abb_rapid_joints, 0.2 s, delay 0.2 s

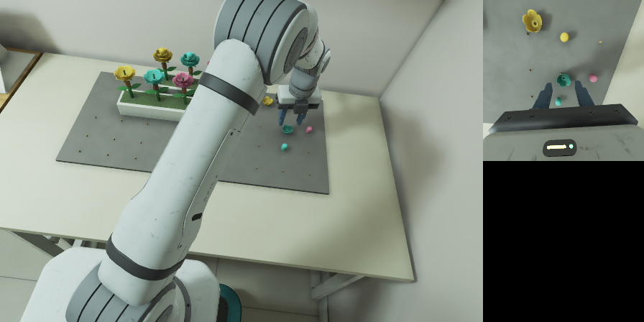R joints 27 47 86 0 48 -38, 608 -275 67, 0 0 -100, 19 -98 0, 45. Torso joints 495. Base. Camera 13 -130 738, 54 -2 -84, 9 -99 8
MoveAbsJ [26.7,46.5,86.1,0.3,47.5,-37.7], vmax, fine, tool0;
g_MoveTo 45.0;
Set_torso [495.3];
Set_base [0.0,0.0,0.0];

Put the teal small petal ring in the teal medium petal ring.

MoveAbsJ [26.7,46.8,86.2,0.1,47.0,-37.5], vmax, fine, tool0;
Set_base [0.1,0.0,0.0];
